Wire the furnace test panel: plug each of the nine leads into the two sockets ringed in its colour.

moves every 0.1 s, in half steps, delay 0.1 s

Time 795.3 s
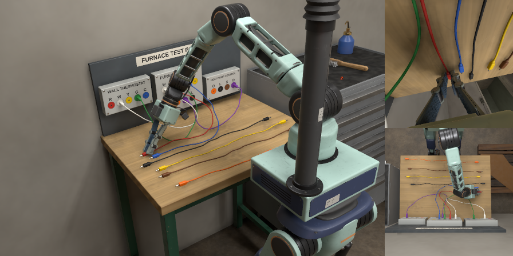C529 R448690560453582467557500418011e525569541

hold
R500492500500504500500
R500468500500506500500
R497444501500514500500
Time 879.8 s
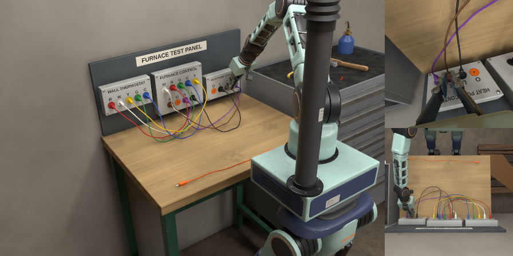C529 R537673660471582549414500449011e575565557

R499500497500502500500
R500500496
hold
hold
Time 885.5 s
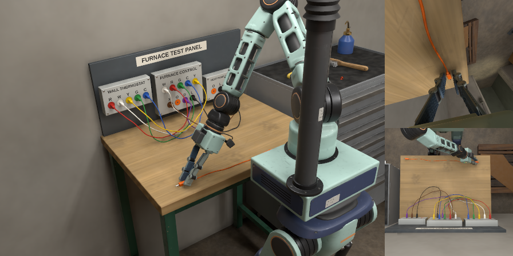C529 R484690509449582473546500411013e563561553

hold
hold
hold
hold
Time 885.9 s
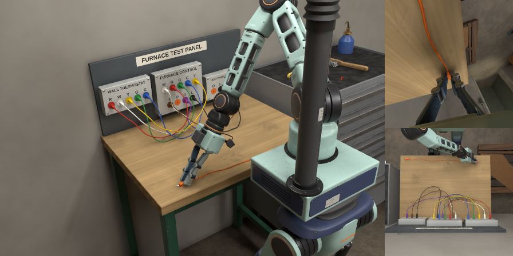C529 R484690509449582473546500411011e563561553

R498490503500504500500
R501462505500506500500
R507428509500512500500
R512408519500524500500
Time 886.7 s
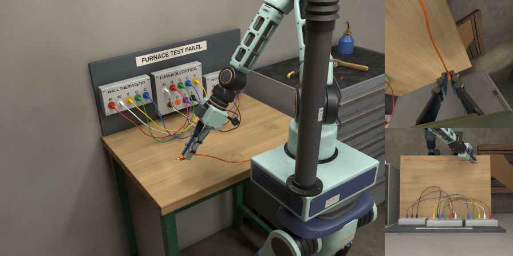C529 R487665519444582489520500402011e582537527

R502458590499538502500
R501468592500536500500
R499474591500536500500
R498476592500538500500
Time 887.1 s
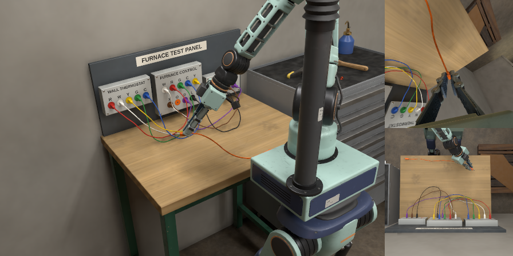C529 R488656539443582504492500400011e584533519

R499478591500538500500
R499480591503538499500
R499482595503538499500
R498484592500538500500
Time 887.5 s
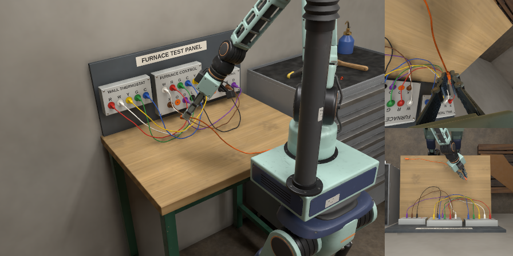C529 R488652559446582520464500407011e576530513

R498484592500538500500
R499486595503538499500
R500486598503538499500
R499490599501538498500
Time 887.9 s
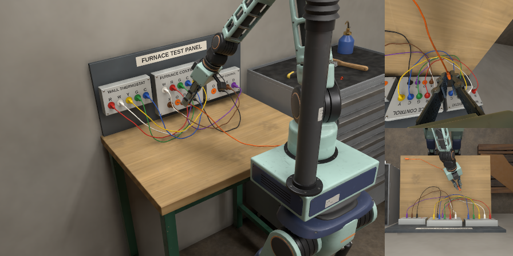C529 R488648580454582534439499421011e564531511

R498494604501538498500
R498498608503538499500e432524520
R498514601503534499500e435532531
R496542584502526501500e432540539
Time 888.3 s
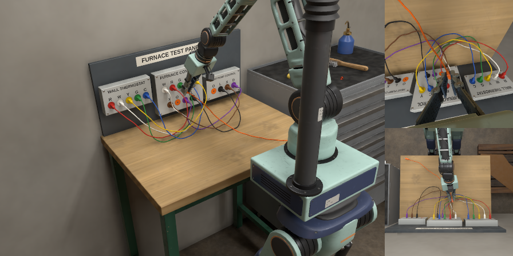C529 R487647603466582546420500441011e549536516

R493570563502516501500e439548547
R490592536e452552553
R493598519e464550553
R493586512e474544547
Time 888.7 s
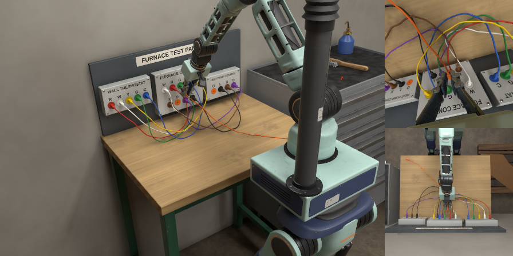C529 R485663615470582549414500449011e538547526

R496558507e485532533
R499526502e494514515
Re500504504
hold
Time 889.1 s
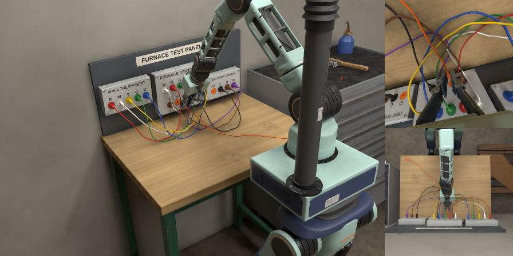C529 R485673617470582550414500449011e536551531

hold
hold
R494500510
R488500521
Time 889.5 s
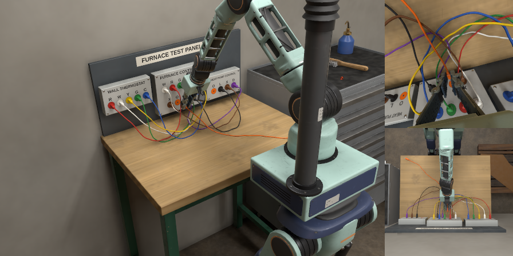C529 R485673617470582549414500449011e535551531

R483502525
R485500521
R489500519501502498500
R492500514
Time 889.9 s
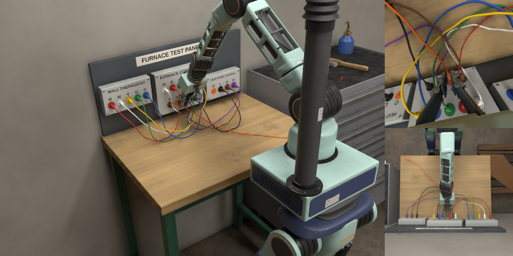C529 R482673622471582549414500449011e532554532

R491500511
R494500510
hold
hold
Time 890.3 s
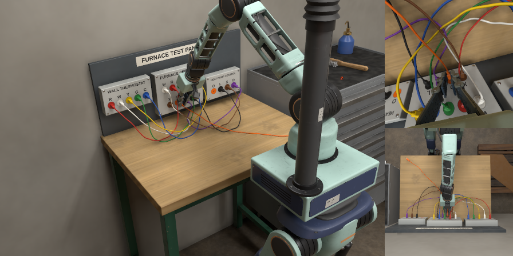C529 R480673624472582549414501449011e530556532

hold
R494500510
R490500517502500501500
R487500522503500502500
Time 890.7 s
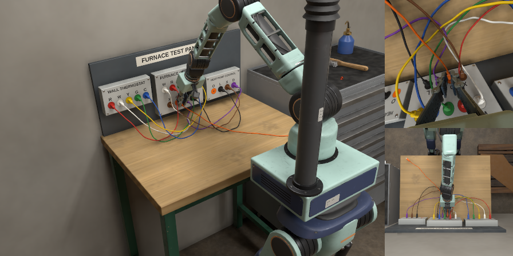C529 R480673625472582549414501449011e530556533

R485500526
R486500524
hold
hold
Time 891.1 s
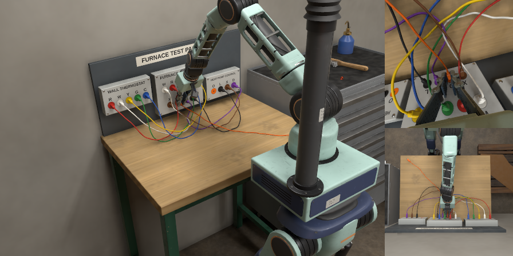C529 R479673626472582549414501449011e529557533

R495500509
R500500500502500501500
R501500498
R501500498
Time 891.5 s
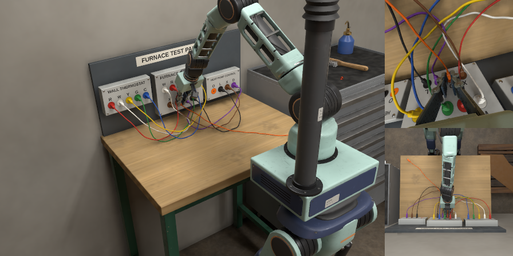C529 R479673626471582550414501449011e530557533

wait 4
R502500497
hold
hold
R502500497497500501510
hold
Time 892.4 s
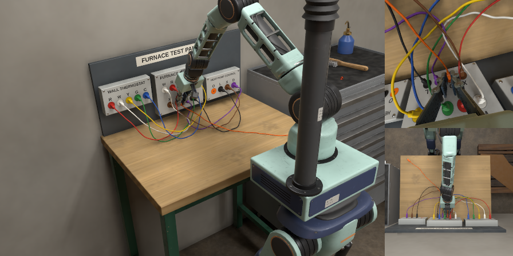C529 R479673625471582550414500449013e530557533

hold
R500500500
R506490490
R516470473
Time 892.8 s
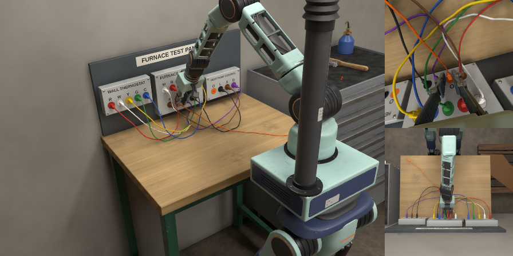C529 R480672624471582549414500449021e531555533

R523444462
R524418461
R526408464500506500500
R529406466500516500500
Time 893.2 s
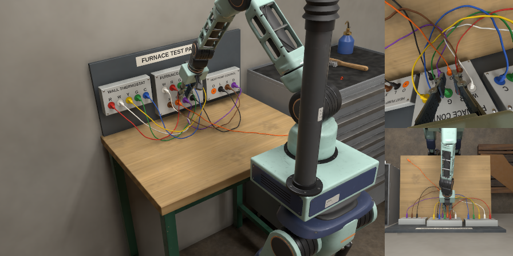C529 R485657616471582550413500451021e536544520

R545430468499526497500
R571464468499534497500
R586496470498538499500
R587510471500538500500
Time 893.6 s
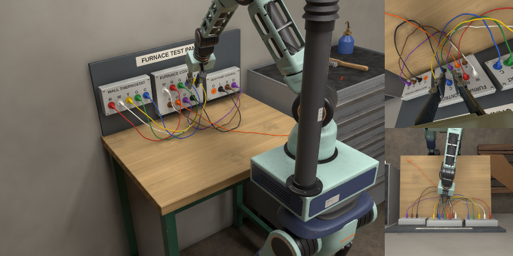C529 R499647609483582555404500472021e535538504

R585514471501538498500
R584518473499540497500
R579518477498538499500
R576518478501538498500
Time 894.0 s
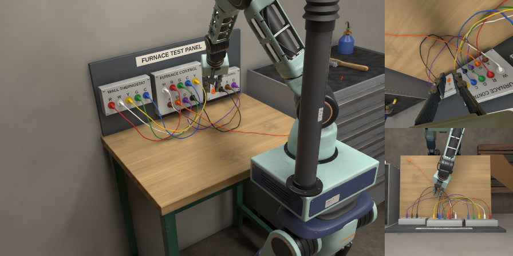C529 R517651603499582557400499500021e529539494

R577518476501538498500
R575520475499538497500
R574520477498538499500
R572520478500538500500
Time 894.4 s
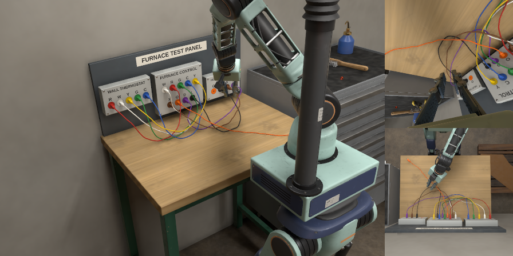C529 R533655597516582555404500528021e521544489

R573522476501538498500
R570522477499536497500e455540494
R571522475498536499500
R573522476500538500500
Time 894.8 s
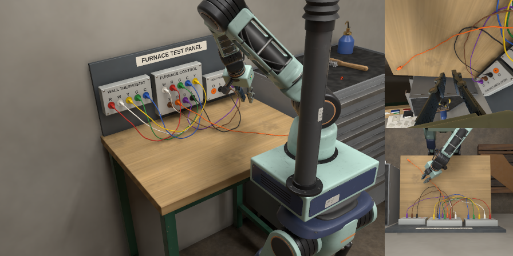C529 R549659591530582548416500554021e513551488

R574522477501538498500
R574522474498538499500
R574524474498536499500
R576526473500536500500
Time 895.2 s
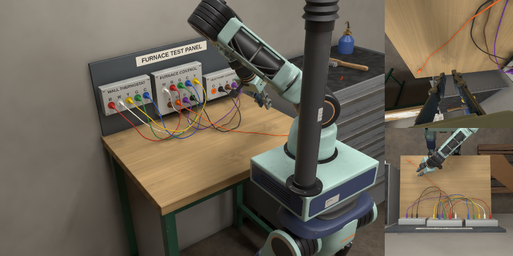C529 R566664586543582538434500575021e507557492

R577528472500538500509
R580528471500538500500
R583532470498536499500
R584536469498536499500
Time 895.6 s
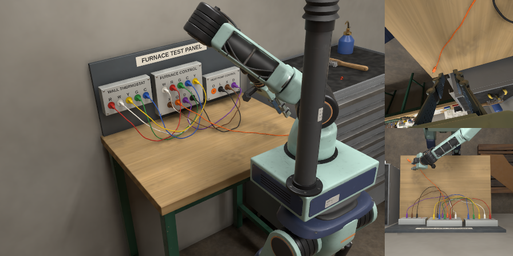C529 R583671580552582524458500591030e505563504

R576538471500532500500
R565536473500526500500
R544524482500516500500
R520510491
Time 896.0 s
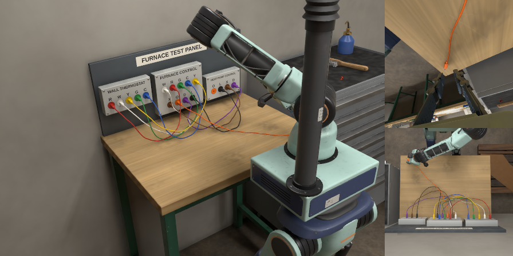C529 R597678574555582513477500597030e507568516

hold
hold
R499500502
hold
hold
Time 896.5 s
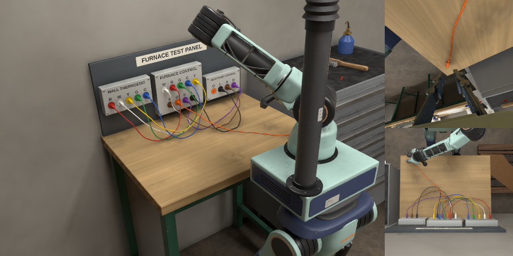C529 R598679574555582513477500597030e507568517

R498500503
hold
hold
hold
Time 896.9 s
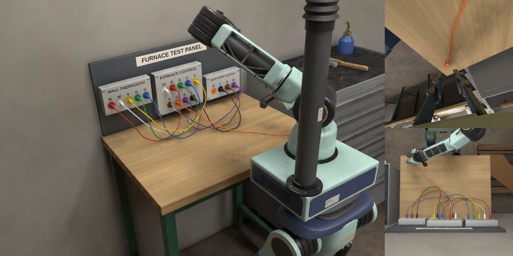C529 R598679574556582513477500597030e507568517

R502518501
R501538503500502500500
R501544503
R500540500
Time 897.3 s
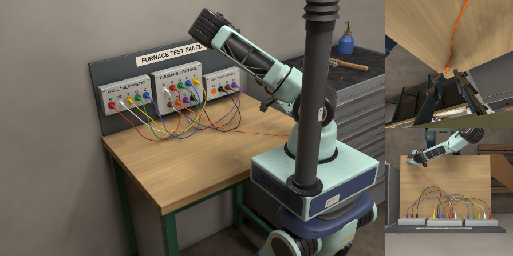C529 R598685574556582512478500598030e507571521

R500532500
R498526499
R498514499
hold
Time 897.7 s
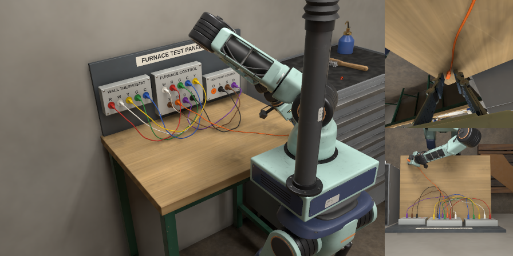C529 R598690574556582513478500597030e508574524

hold
R498508499499500502490
R498508499499500502490
R498508499499500502490
R500508500499500502476
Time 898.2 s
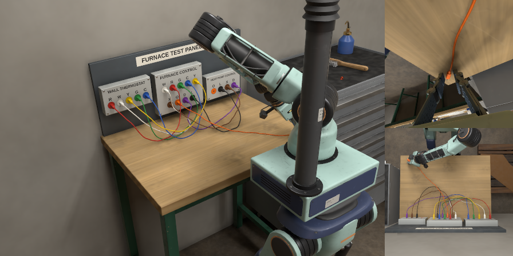C529 R598690574556582513478500597021e508574524

hold
hold
hold
hold
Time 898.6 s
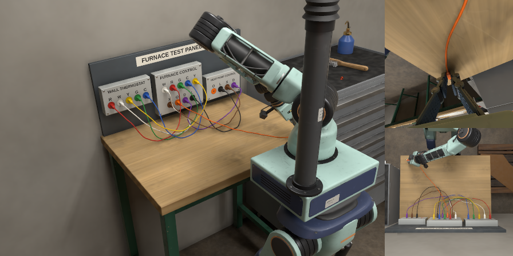C529 R598690574556582513478500597011e508573524

R498490499500498500500
R497460501500494500500
R493428503500484500500
R486414503500472500500
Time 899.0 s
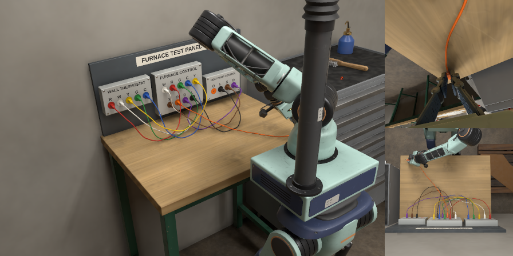C529 R597684575555582515474500597011e509566518

R479414511500464500500
R472424520499462497500
R460436532499462497500
R450456540501462498500
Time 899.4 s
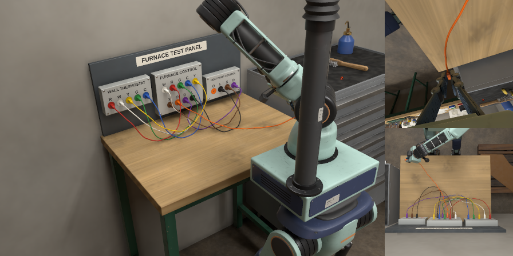C529 R592666578549582529449500586011e516551503

R445470549500462500500
R445478553500462500500
R442484554500460500500
R443490552500460500500
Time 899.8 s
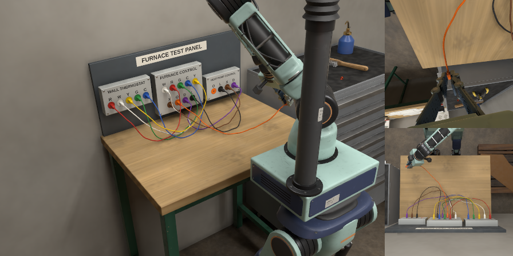C529 R580660589539582542426501568011e523544500

R447494550502462501500
R446496552502462501500
R446496552499462502500
R447498550499462502500
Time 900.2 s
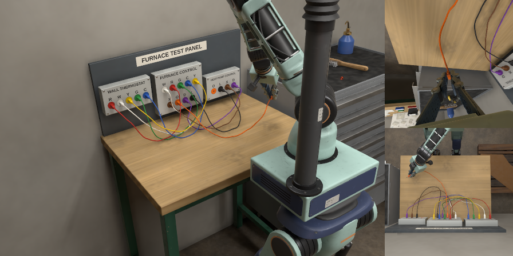C529 R568659600526582551410501544011e533539505

R447500550502462501500
R446500552502462501500
R446502552499460502500
R446506552499460502500
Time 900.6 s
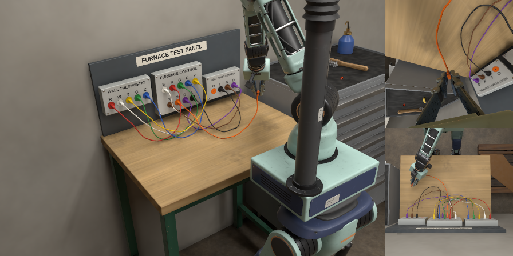C529 R556659612510582556401501516011e545537514

R446508552501462503500
R443510552501462503500
R442516554499460502500
R442522554499460502500
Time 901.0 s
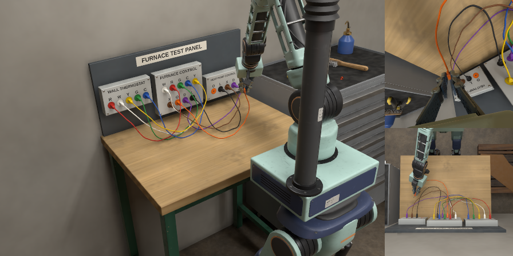C529 R544661624493582557401501487011e559539527

R442528554501462503500
R439536555501462503500
R446544552499466502500
R455546543500472500500
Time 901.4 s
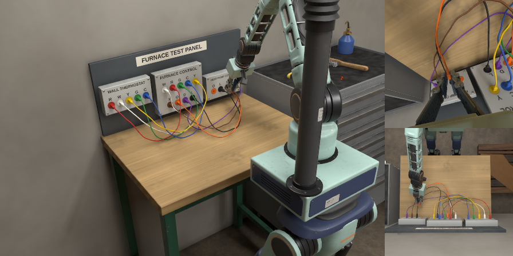C529 R531667636477582552409500459011e570549543

R470538526502482501500
R488520509
R497506501499498502500
hold
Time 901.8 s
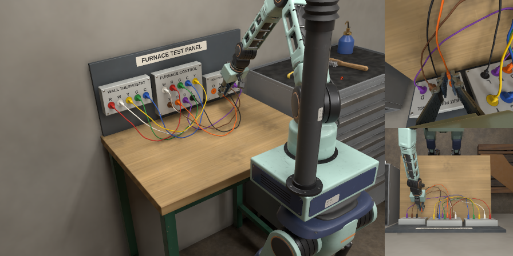C529 R526673641471582550414500449011e573555549

R501504498
hold
R495500504
R489500514
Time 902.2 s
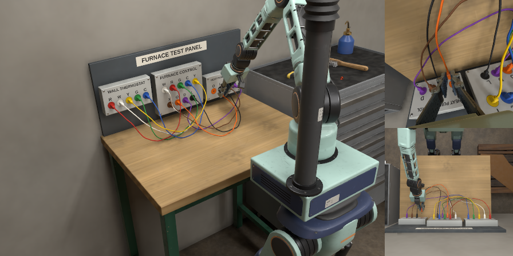C529 R526673641471582549414500449011e573555549

R485500521
R486500524
R488500521
R491500515
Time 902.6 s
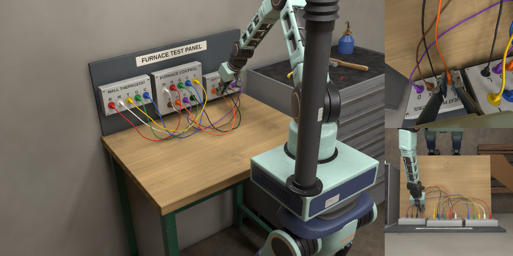C529 R523673646471582549414500449011e570558551

R493500512
R494500510
R495500509
hold
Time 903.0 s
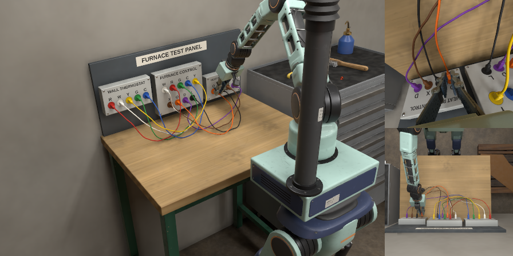C529 R522673648471582549414500449011e569559552

hold
R493500512
R489502519
R487502522503500502500
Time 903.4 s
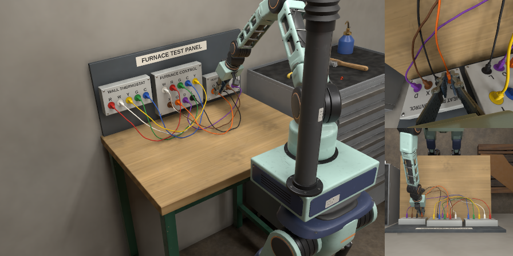C529 R521673649471582549414500449011e569560553

R485502526
R485502526
hold
hold
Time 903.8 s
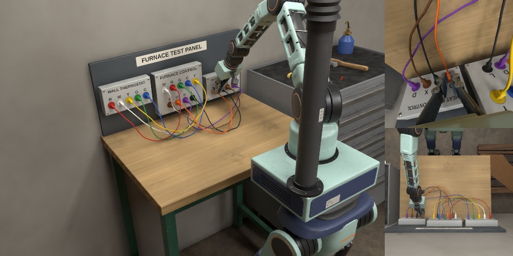C529 R520673650471582548414500449011e568561554

R495502509
R500502500502500501500
R501502498
hold
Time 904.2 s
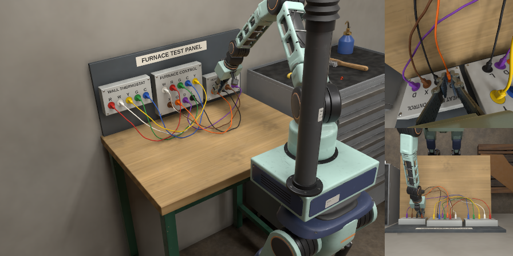C529 R520673650471582549414500449011e569560553

R501500498
hold
R501500498500500500510
hold
hold
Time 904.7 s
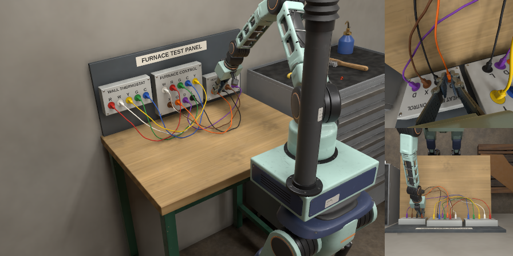C529 R520673650470582549414500449020e569560553

hold
R501498498
R507482488
R515460474
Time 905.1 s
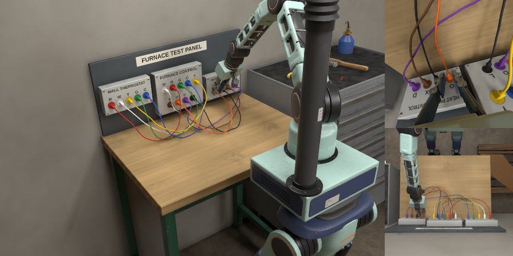C529 R521672649470582549414500449021e570559552

R524442461
R529434452
R532432447
R535434442498500499529
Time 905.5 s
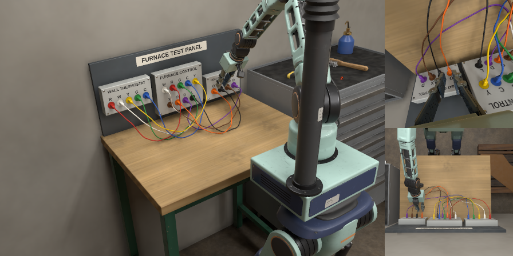C529 R527658639470582550414500449021e575547540

R537442438
R538444436
R539448435
R539450435
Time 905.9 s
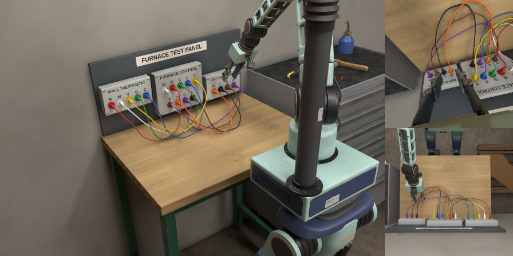C529 R535645625471582550414500449050e581536524

R534460443
R525470459
R513484478
R504496493
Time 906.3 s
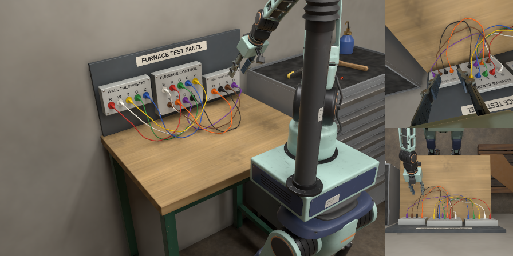C529 R541638615471582549414500449050e584531513

hold
hold
hold
hold
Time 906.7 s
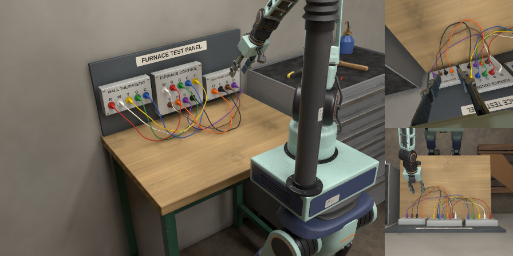C529 R541638616471582549414500449050e584531513

R500500500
hold
hold
hold
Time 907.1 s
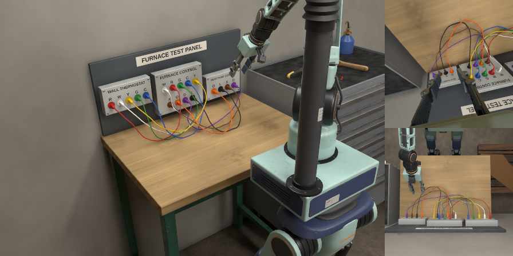C529 R541638615471582549414500449050e584531513

hold
hold
hold
hold
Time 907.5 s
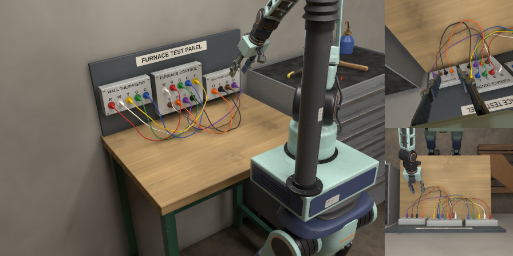C529 R541638615471582549414500449050e584531513

done
